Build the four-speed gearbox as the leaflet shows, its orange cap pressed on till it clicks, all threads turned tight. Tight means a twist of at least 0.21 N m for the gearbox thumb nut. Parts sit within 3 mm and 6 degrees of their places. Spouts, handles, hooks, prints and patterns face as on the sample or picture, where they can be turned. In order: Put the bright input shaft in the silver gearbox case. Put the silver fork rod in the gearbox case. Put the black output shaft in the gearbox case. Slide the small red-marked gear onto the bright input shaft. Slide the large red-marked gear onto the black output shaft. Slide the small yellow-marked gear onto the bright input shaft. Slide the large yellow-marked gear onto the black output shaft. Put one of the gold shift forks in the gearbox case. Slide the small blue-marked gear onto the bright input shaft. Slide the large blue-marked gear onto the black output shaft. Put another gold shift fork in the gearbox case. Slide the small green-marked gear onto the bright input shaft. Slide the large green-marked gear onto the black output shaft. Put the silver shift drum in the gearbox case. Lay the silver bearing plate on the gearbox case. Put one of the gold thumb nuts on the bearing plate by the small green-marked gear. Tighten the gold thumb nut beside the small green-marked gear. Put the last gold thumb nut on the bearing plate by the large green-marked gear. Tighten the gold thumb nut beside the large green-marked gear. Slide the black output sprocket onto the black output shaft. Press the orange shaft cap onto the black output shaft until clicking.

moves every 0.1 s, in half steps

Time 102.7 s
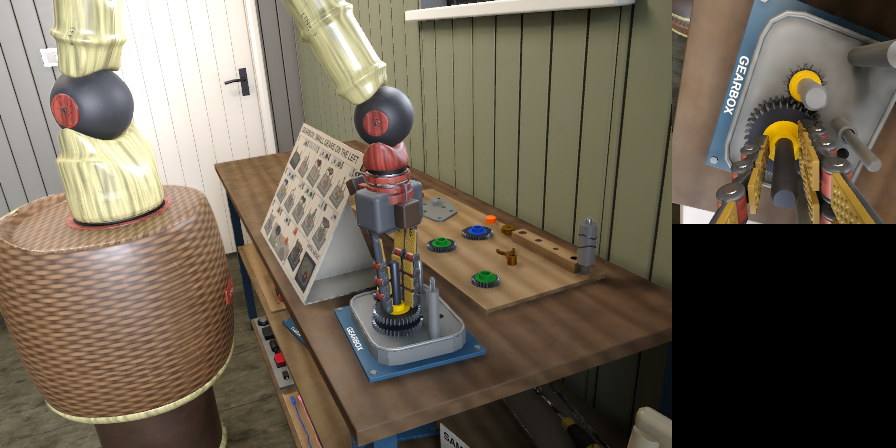C521 R513602430500600500581500559030e457446452

R498498502
R498494502
R498478502
R498456502
R498434502
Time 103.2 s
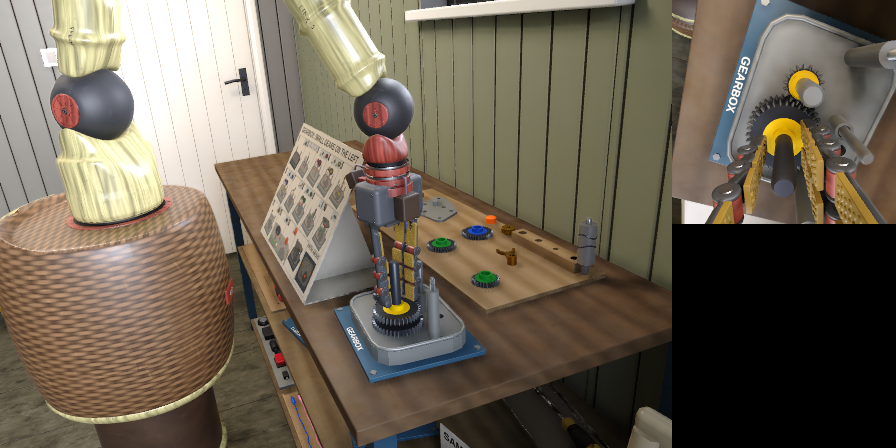C521 R513597430500600500581500559031e455443453

R496418502
R498410502
R506412508
R529432527
R552456547
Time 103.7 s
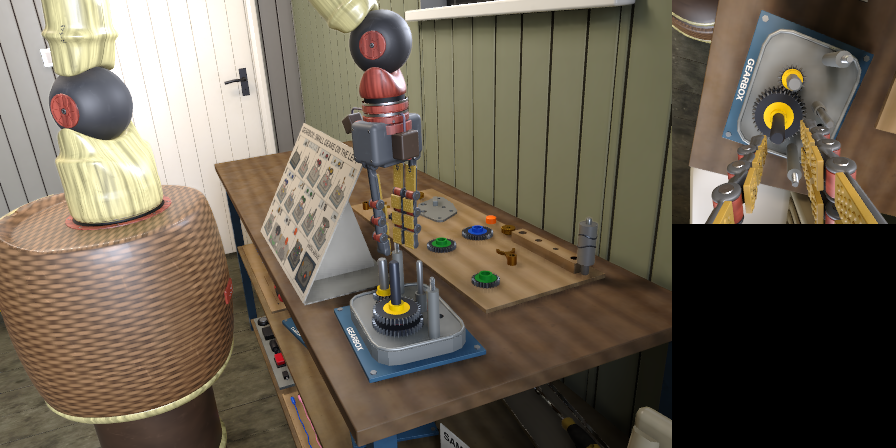C521 R516576433500600500581500559031e445433458

R569492561
R575518566500498500503
R575530566
R575528566
R575528566
